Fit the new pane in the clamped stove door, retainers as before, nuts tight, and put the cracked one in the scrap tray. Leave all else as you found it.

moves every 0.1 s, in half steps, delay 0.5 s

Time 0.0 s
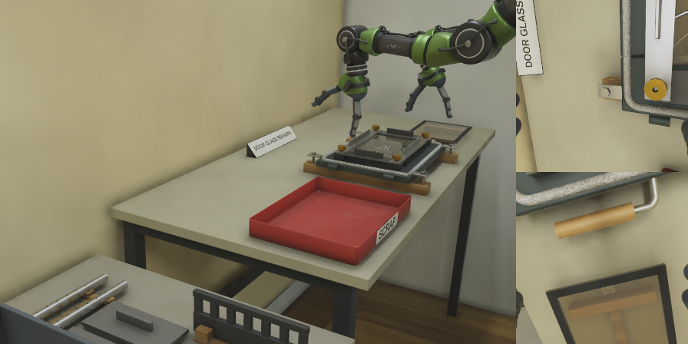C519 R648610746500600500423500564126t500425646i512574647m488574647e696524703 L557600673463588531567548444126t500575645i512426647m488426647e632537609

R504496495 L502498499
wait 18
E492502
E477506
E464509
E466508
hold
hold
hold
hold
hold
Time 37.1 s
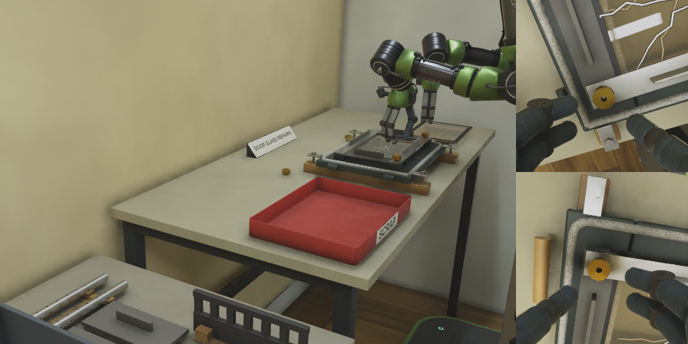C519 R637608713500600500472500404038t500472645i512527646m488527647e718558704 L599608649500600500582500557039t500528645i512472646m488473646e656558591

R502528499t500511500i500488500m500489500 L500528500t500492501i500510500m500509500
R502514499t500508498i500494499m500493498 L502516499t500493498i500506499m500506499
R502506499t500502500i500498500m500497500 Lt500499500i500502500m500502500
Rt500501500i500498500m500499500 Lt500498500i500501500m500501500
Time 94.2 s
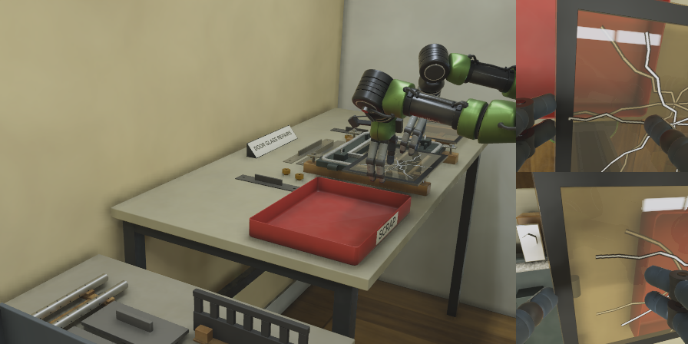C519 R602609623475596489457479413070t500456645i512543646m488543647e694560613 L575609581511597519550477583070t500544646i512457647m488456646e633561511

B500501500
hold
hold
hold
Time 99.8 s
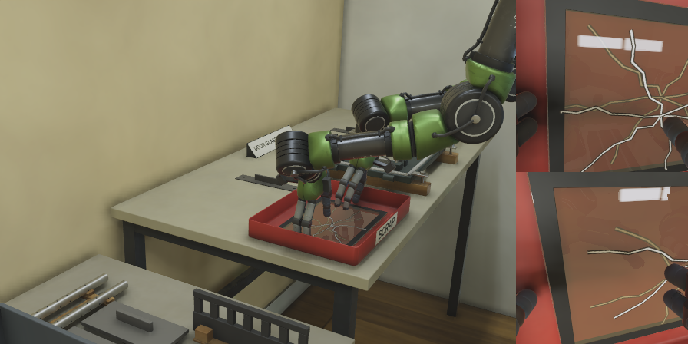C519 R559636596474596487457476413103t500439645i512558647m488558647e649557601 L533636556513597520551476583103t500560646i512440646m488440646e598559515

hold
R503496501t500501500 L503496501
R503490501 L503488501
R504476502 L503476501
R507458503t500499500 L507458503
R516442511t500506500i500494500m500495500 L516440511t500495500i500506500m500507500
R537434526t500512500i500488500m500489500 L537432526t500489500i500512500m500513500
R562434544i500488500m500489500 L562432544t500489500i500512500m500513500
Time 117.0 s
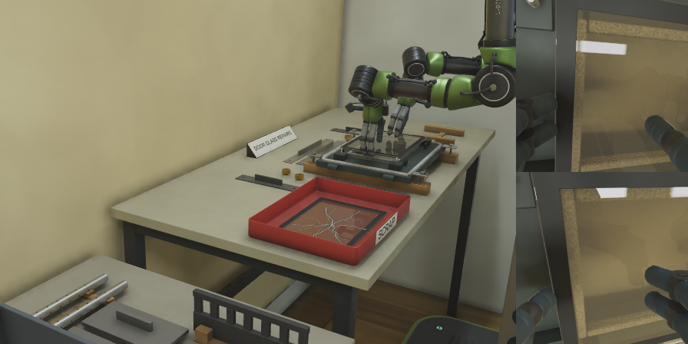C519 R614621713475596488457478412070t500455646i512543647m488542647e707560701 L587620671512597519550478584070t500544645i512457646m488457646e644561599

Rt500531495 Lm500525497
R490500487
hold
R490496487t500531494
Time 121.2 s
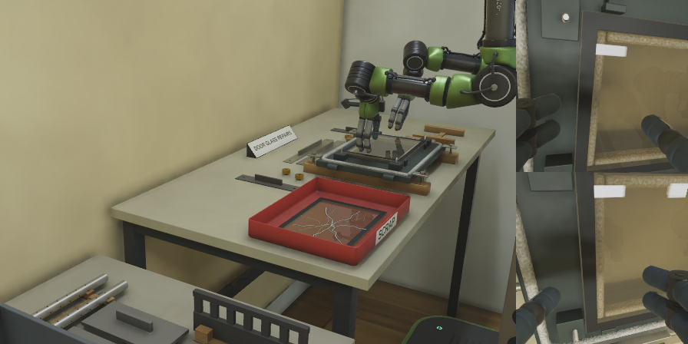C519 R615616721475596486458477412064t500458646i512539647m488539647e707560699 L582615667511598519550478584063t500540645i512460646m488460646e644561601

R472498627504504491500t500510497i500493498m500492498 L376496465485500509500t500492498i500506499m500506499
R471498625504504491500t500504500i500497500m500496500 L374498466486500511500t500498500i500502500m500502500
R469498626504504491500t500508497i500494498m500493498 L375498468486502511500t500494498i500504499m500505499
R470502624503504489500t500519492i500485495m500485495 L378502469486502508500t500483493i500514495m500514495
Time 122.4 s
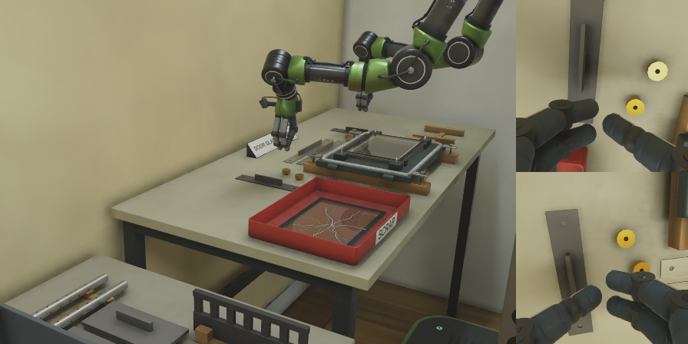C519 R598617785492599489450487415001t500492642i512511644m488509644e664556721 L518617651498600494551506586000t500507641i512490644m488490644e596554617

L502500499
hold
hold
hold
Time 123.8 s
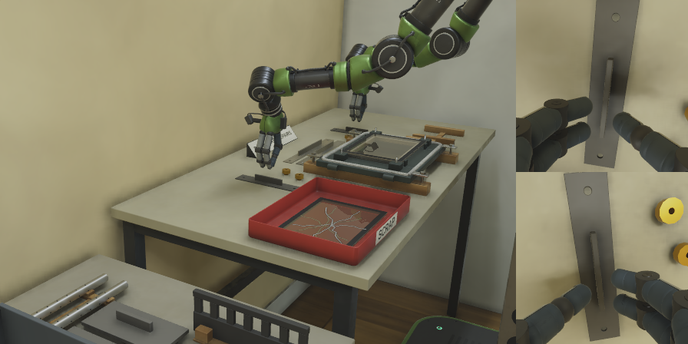C519 R596628794494599490448489415016t500483645i512516646m488516646e655550730 L508628649494599491551511585017t500518646i512484646m488484646e584548619

R502530499t500504500i500497500m500497500 L502528499t500495500i500504500m500504500
R502516499t500505500i500496500m500496500 L503516498
R504510500t500505500i500496500m500496500 L502508499t500494500i500504500m500505500
Rt500505500i500496500m500496500 Lt500494500i500505500m500505500
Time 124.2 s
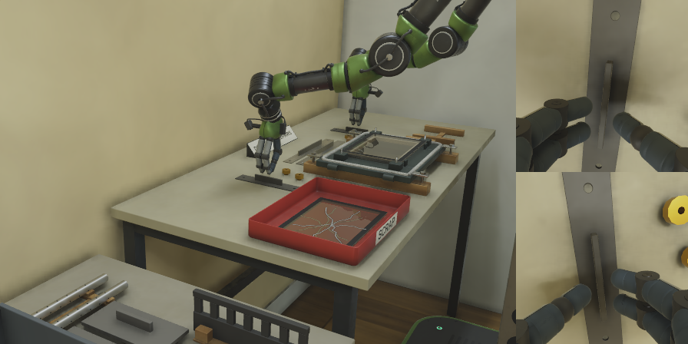C519 R596633794494599490448489415016t500483645i512516646m488516646e654550731 L508633649494599491552511585017t500518646i512484646m488484646e582547619

Rt500505500i500496500m500496500 L503500501t500494500m500505500
Rt500505500i500496500m500496500 Lt500494500i500505500m500505500
Rt500500499i500496500m500495500 Lt500498500i500501500m500501500
Rt500506497i500495498m500495498 Lt500487493i500511495m500511495
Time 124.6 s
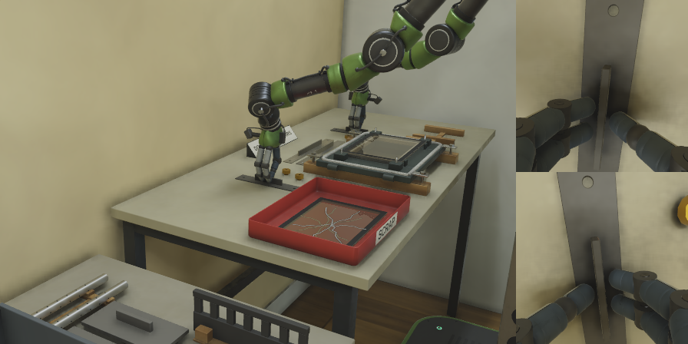C519 R596639794494599490448489415010t500486645i512513646m488514646e652548733 L508639649494599491552511585010t500514646i512487646m488487646e579544620

Rt500519489i500485493m500485493 Lt500475484i500520490m500521489
Rt500531480i500477487m500477487 Lt500467475i500527484m500528483
Rt500533478i500475486m500475486 Lt500469477m500527484
Rt500531479m500475486 Li500527485
Ri500475486 Lt500470479m500527485
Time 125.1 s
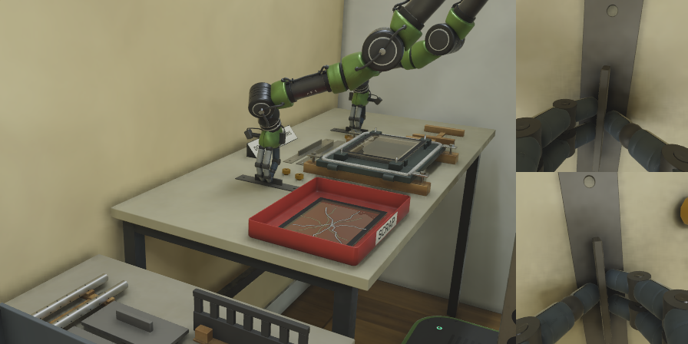C519 R596639794494599490448489415003t500490646i512510647m488510647e651548733 L508639649494599491552511585003t500509647i512489647m488489647e578544620

hold
Rt500530480 L503494498
R503494498
L503494498
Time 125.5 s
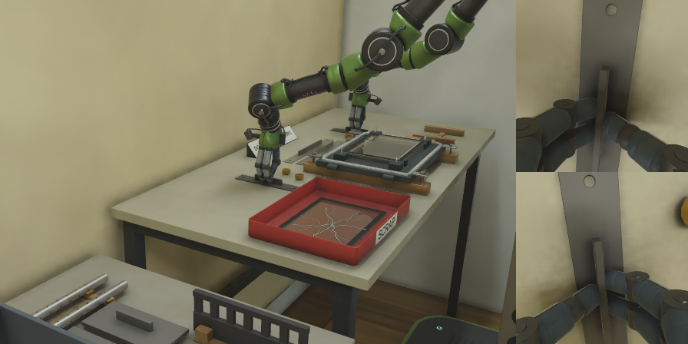C519 R596640794494599490448489415000t500492644i512509646m488509646e651548733 L508639649494599491552511585000t500507644i512490646m488491646e578544620

hold
hold
R502490499 L503488498
R502478499 L503478498
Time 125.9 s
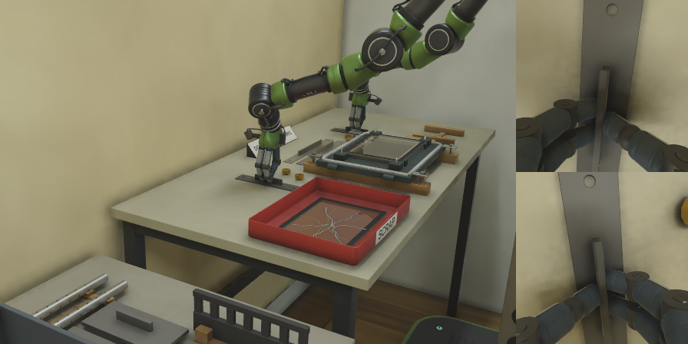C519 R596639794494599490448489415000t500492644i512509646m488509646e652548733 L508639649494599491552511585000t500507644i512491646m488491646e578544620

R501454497 L503454498
R503430493 L506430499
R509408480 L523408503
R516400460 L544398506
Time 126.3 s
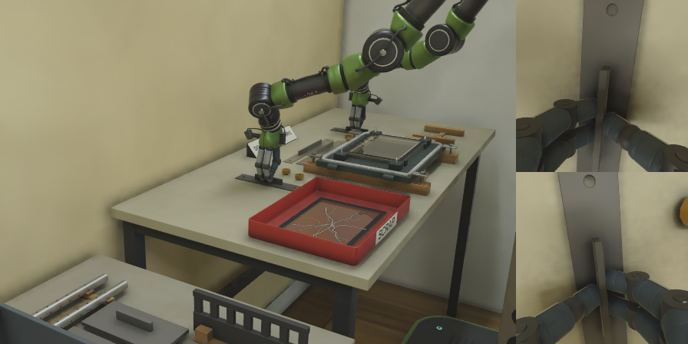C519 R596639794494599490448489415000t500492644i512509646m488509646e652548733 L508639649494599491552511585000t500507644i512491646m488491646e579544620

R524410432 L573410509
R533430408 L599430513
R539458387 L621458518
R544478375t500530481i500475485m500474485 L631476519
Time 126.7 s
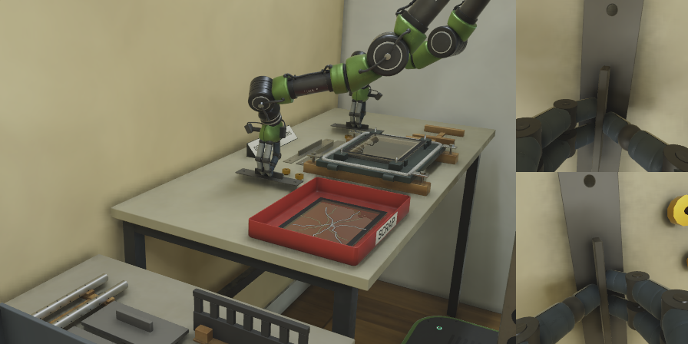C519 R596633794494599491448489415000t500492644i512509646m488509646e654550731 L508633649494599491552511585000t500507644i512491646m488491646e582547619

R545490370499498498500 L636488520
R544494368 L637492522t500470480m500528484
R544494368 L637494522
R544494368 L637494522
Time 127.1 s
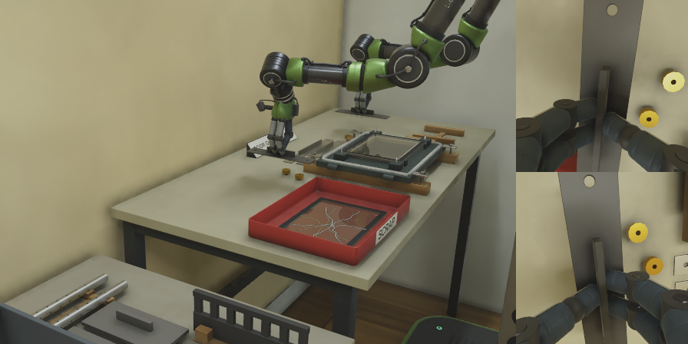C519 R599618784494599491448489415000t500492644i512509646m488509646e663556722 L519617650494599491552511585000t500507644i512491646m488491646e597554617

R545494370 L636494520
R544496373 L635496519501498497500
R540502385 L624500519
R533508400 L605506516
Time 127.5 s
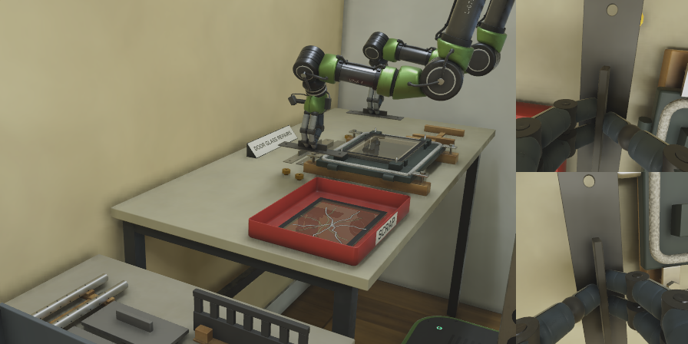C519 R607615762494599491449489415000t500492644i512508646m488508646e676561709 L542614654494599491552511585000t500507644i512491646m488491646e617560613

R524510427 L574508511
R514510454 L546510507500500500500
R506506480 L521506504
hold
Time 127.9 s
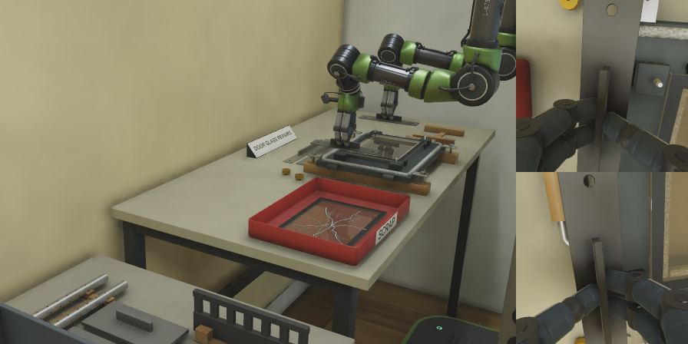C519 R614614739495599491449490415000t500492644i512508646m488508646e690562701 L566614658494599490552511585000t500507644i512491646m488491646e635562605

R503500498 Lt500471481i500527484
hold
hold
hold
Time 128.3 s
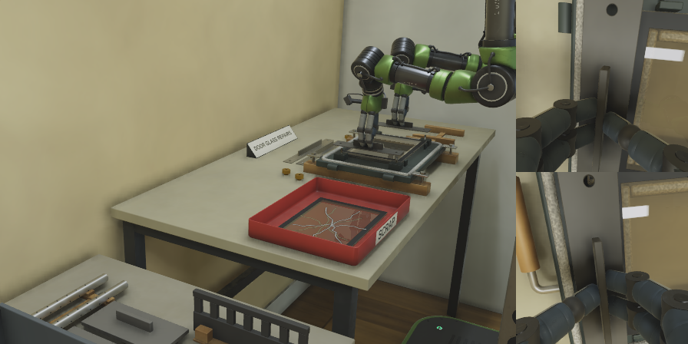C519 R619615725495599491449489415000t500492644i512508646m488508646e698561700 L581615660494599490551511585000t500507644i512491646m488491646e643561598

hold
R499500498 L502498499
Rt500529482m500474484 L500500500
hold
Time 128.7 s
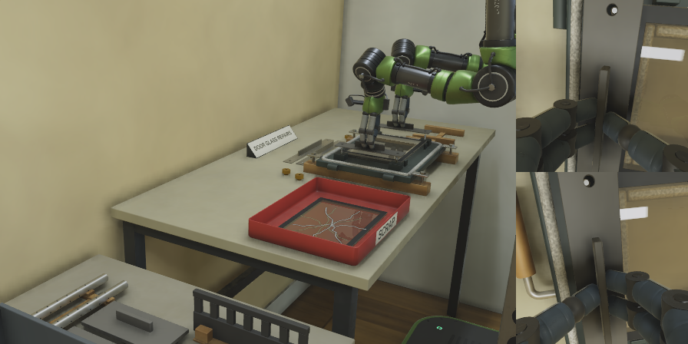C519 R619616724495599490449489415000t500492644i512508646m488508646e698561700 L582616661495599490551511585000t500507644i512491646m488491646e644561598

R502498499
hold
hold
R504498500 L503498501
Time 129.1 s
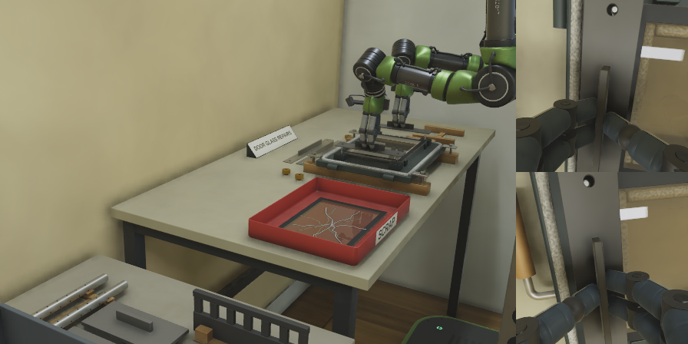C519 R619616724495599490449489415000t500492644i512508646m488508646e698561700 L582616660495599490551511585000t500507644i512491646m488491646e644561598

R507500500 L503502501
R507504500 L502504503
R505506501 L501506502
R503508501 L503506501
R502508499 L502508499
R502508499 L502510499
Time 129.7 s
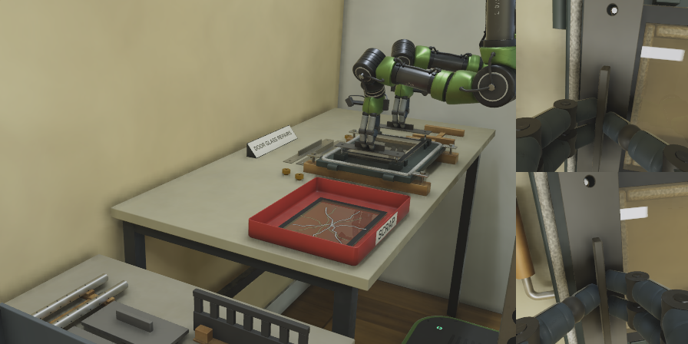C519 R619617724495599490449489415000t500492644i512508646m488508646e698561700 L582617661495599490551511585000t500507644i512491646m488491646e644561598

R502508499 L502510499
R502510499500498500500 L502510499
R502510499 L502510499
R502510499 L502510499
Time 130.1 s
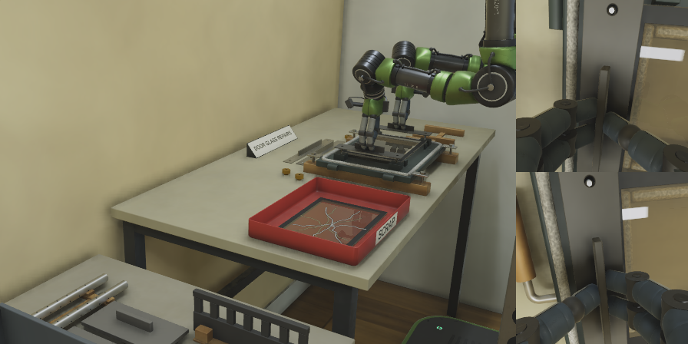C519 R620618724495599490449489415000t500492644i512508646m488508646e699561700 L582618661495599490551511585000t500507644i512491646m488491646e644561598

R502510499 L502510499
R502508499 L502508499t500471482i500528484m500529483
hold
hold
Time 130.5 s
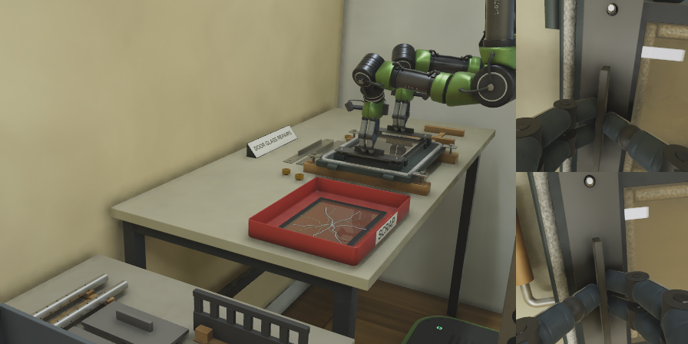C519 R620620724495599490449489415000t500492644i512508646m488508646e699561700 L582620661495599490551511585000t500507644i512491646m488491646e644561598

hold
R502500499t500515492i500486493m500486493 L503502498t500484492i500515493m500515493
Rt500501500i500499500m500499500 Lt500499500i500501500m500501500
Rt500499500i500501500m500501500 Lt500501500i500499500m500499500
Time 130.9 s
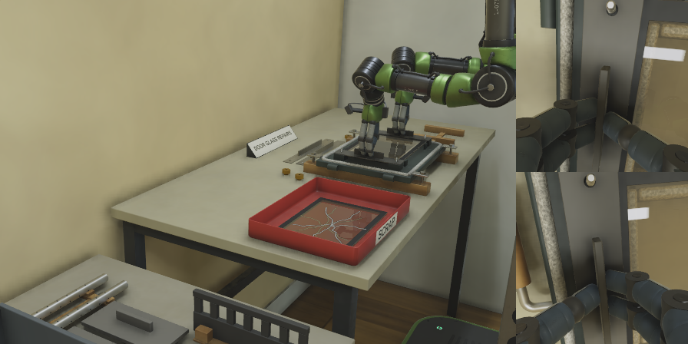C519 R620622724495599490450489414000t500492644i512508646m488508646e699561700 L582622661495599490551511585000t500507644i512491646m488491646e643561598

Rt500498500i500503500m500503500 Lt500502500i500497500m500497500
Rt500497500i500503500m500503500 L502502499t500503499i500497499m500497499
Rt500495500i500505500m500505500 Lt500509500i500492500m500492500
Rt500493501i500505500m500505500 Lt500514500i500490500m500490500
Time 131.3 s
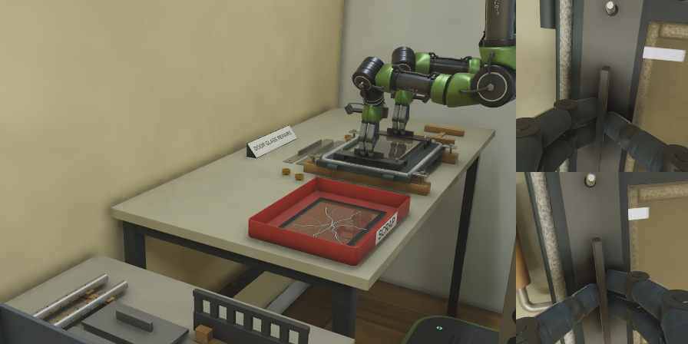C519 R620622724495599490450489414000t500491644i512509646m488508646e699561700 L582622661494599490551511585000t500508645i512491646m488491646e643561598

Rt500492501 Lt500516502i500493501m500492501
Rt500492501 Lt500514501
Rt500493502 Lt500512502
Rt500494502 L502500499500502500500t500504501
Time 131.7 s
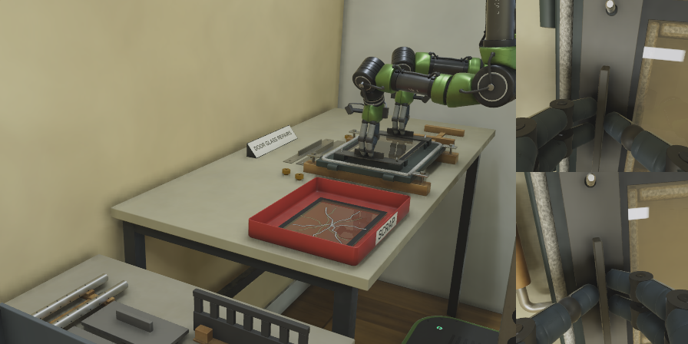C519 R620622724495599490450489414006t500489644i512512646m488512646e699561700 L582622661494599490551511585005t500510644i512487646m488488646e643561598

R502500499 Lt500497501
R502490499t500495502 L499486498500500500500
R497470499500496500500 L496468498500496500500t500495500
R480456502500486500500t500499501 L476454491500488500500t500504500i500493500m500493500
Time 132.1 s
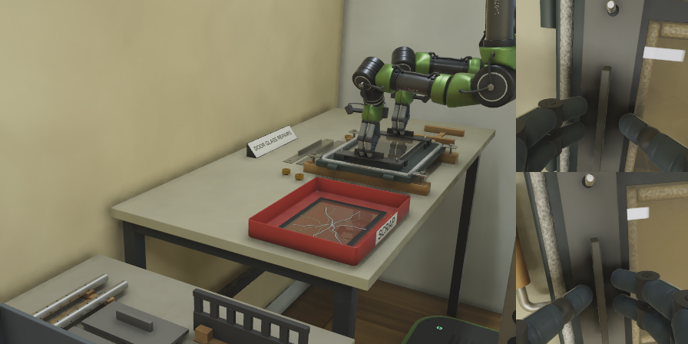C519 R620622724495599490450489414016t500483644i512516646m488516646e699561700 L582622661495599490551511585030t500526645i512479647m488479647e643561598

R454452502500468500500t500503500 L448454480502476499500
R428464504500448500500t500504499 L416464469502462499500
R405480506500434500500 L392476460502450499500
R394492506500426500500t500502499 L376486458503444501500
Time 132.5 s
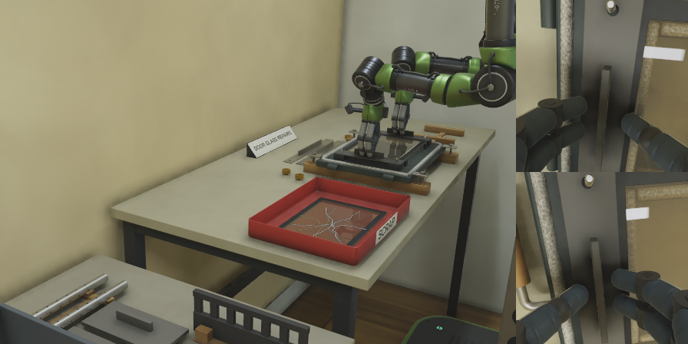C519 R619620724495599490450489414021t500478646i512516646m488516646e699561700 L581620661495599491551511585027t500524646i512479647m488479647e643561598

R388498507501422502500 L373490456503442501500
R388498505499422503500 L381490458503446501500
R389498506499422503500 L397490462501452502500
R391498505499422503500 L425492473501464502500
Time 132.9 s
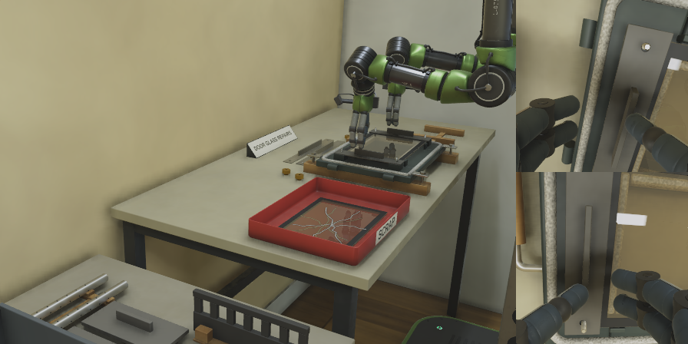C519 R611614725497599489469489405018t500481646i512516646m488516646e693562701 L572614657497600491537510592038t500528646i512473647m488473647e641561601

R390498508501422502500 L457494484501478502500
R394506506501424502500
R401520506499430503500 L496498498
R412542505499436503500
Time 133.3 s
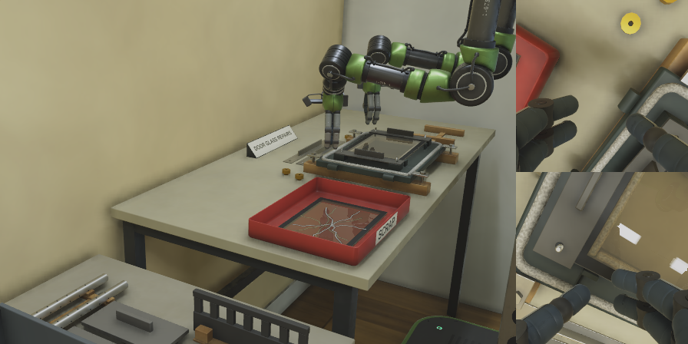C519 R588614726503599489521488403017t500482645i512516646m488516646e676561703 L547612649501600492501508600039t500529646i512473647m488472647e629562608

R423562504499444503500
R439568504499456503500
R455558504499468503500
R473540502499480503500 L504498500
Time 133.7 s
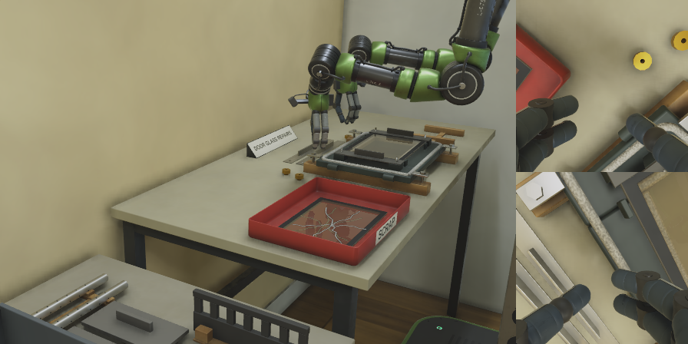C519 R569615727508599492563488423017t500482645i512516646m488516646e662558706 L542612647501600493491507599039t500529646i512473647m488472647e625561609

hold
hold
hold
hold
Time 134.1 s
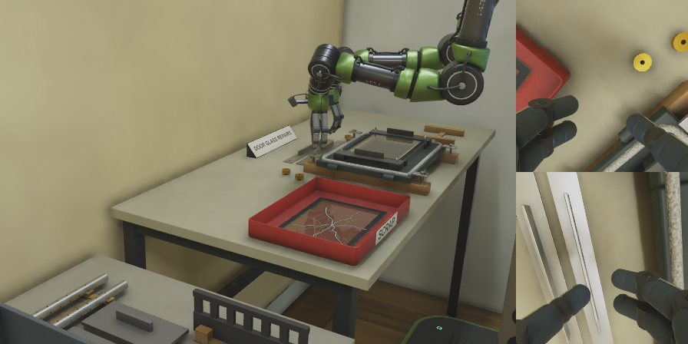C519 R558625728510599494581488443017t500482645i512516646m488516646e652554707 L541612647501600493491507599039t500529646i512473647m488472647e625561609

R503500501500500500500
hold
hold
R504510502
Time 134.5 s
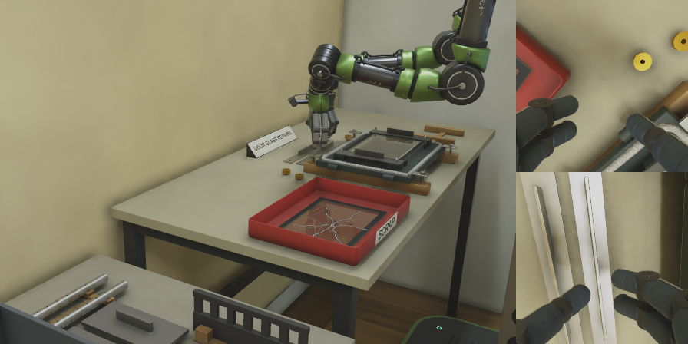C519 R555628728510599494585489448017t500482645i512516646m488516646e649552708 L542612647501600493491507599039t500529646i512473647m488472647e626562609

R507524503
R508540505
R507548503
R504542502
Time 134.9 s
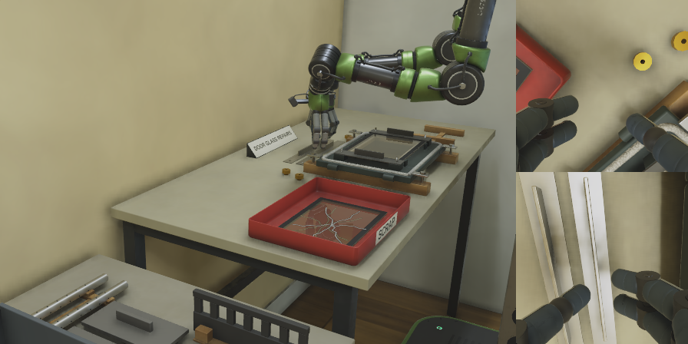C519 R555629728510599494585489448017t500482645i512516646m488516646e648552708 L542612647501600493491507599039t500529646i512473647m488472647e626562609

R503530501t500504500i500497500m500497500
R503516501t500505500i500496500m500496500
R504508500
R502504499t500505500i500496500m500496500
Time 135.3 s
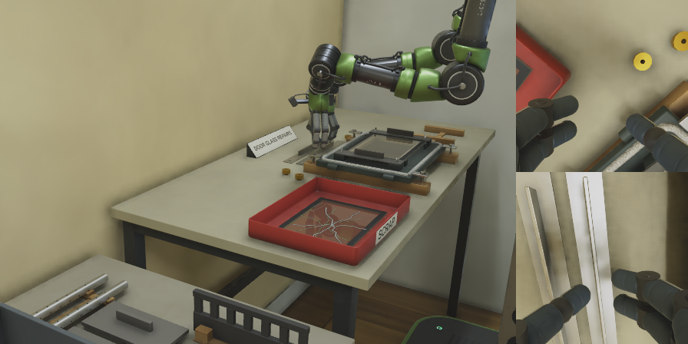C519 R556633729510599494585489448017t500482645i512516646m488516646e648552709 L542612647501600493491507599039t500529646i512473647m488472647e626562609

Rt500505500i500496500m500496500
Rt500505500m500496500
Rt500499500i500496500m500496500
Rt500499500i500496500m500496500
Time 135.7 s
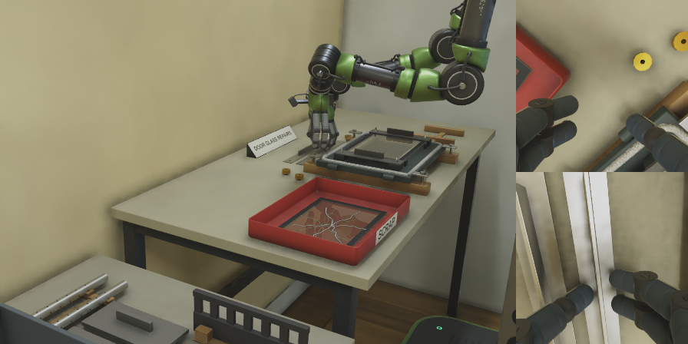C519 R556639729510599494585489448010t500486645i512513646m488513646e646551709 L542612647501600493491507599039t500529646i512473647m488472647e626562609

Rt500498500i500496500m500501500
R503498501t500501500i500501500m500501500
Rt500513494i500492496m500491496
Rt500526485i500482490m500480490
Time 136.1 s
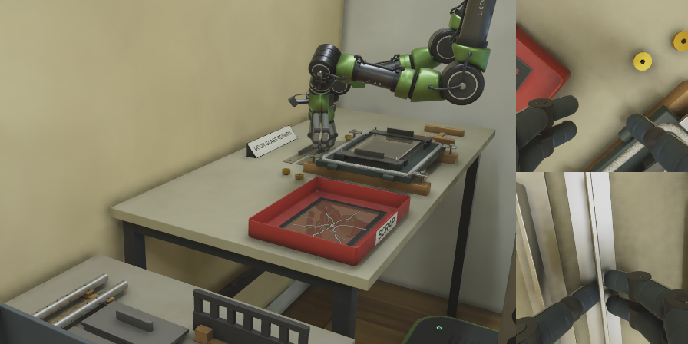C519 R556639729510599494585489448003t500490646i512510646m488510646e645551709 L542612647501600493491507599039t500529646i512473647m488472647e626562609

Rt500532478i500474485m500473485
hold
R503494501t500529480
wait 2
Rt500528481
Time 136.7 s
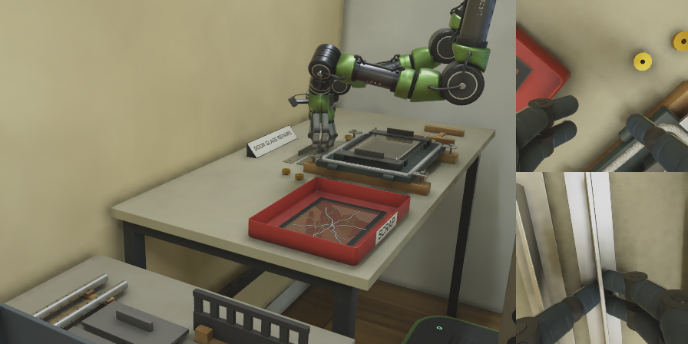C519 R556639729510599494585489448000t500492644i512507646m488507646e645551709 L542612647501600493491507599039t500529646i512473647m488472647e626562609

hold
hold
R503490501
R503480501
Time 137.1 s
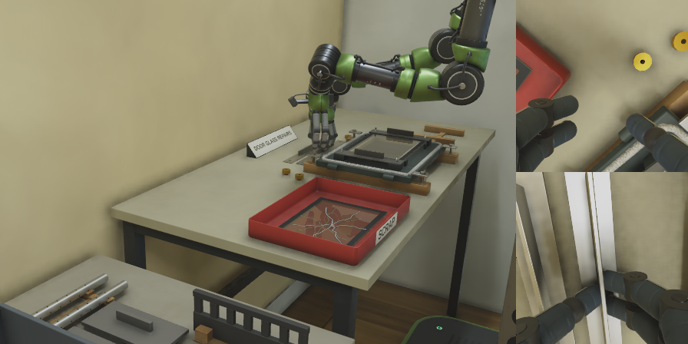C519 R556639729510599494585489448000t500493643i512507645m488507646e646551709 L542612647501600493491507599039t500529646i512473647m488472647e626562609

R503460501
R503438498
R513416490
R525404480
R548408467
R566424451
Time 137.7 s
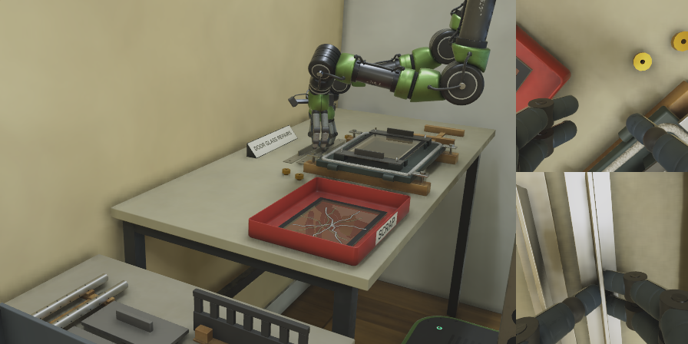C519 R556638729510599494585489448000t500493643i512507645m488507646e646551709 L542612647501600493491507599039t500529646i512473647m488472647e626562609

R585448437
R596470428
R602484424
R603492423
